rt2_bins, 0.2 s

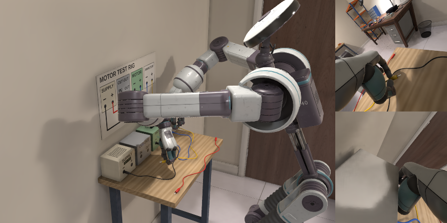R 643 -279 35, 2 0 -100, -17 -99 0, 0, tips 20 47 133, 27 71 136, 9 55 78. L 505 126 59, 0 0 -100, 82 -57 0, 0, tips 24 -45 133, 28 -70 134, 9 -56 79. Base. Camera -127 1365 931, 42 -82 -40, -89 -45 0

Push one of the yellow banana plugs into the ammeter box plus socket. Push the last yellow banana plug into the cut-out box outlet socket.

0 128 128 128 128 128 128 255 128 128 128 128 128 128 128 128 128 128 128 128 128 128 128 255 128 128 128 128 128 128 128 128 128 128 128 128
